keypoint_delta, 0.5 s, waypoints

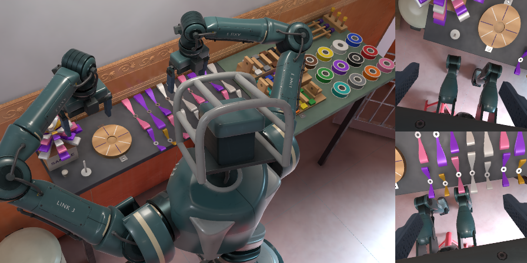R 64 913 890, 0 100 0, 77 0 63, 110. L -198 895 694, 0 100 0, 77 0 63, 110. Base. Camera 1943, 9 79 60, 99 -11 0

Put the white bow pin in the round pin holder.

R500500499501499501501499501 L501500499499499500499499500 B515503486
